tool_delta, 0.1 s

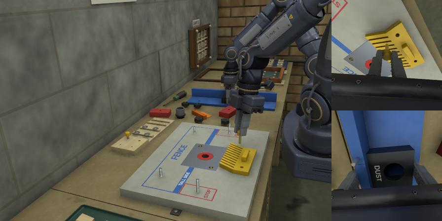R 290 476 1387, 0 100 0, -39 0 -92, 88. L 208 397 842, -16 99 -6, 40 0 -92, 16. Base. Camera 503, -2 35 94, 100 6 0

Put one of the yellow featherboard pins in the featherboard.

R500500499500500500490 L517518507498500494484 B500500500
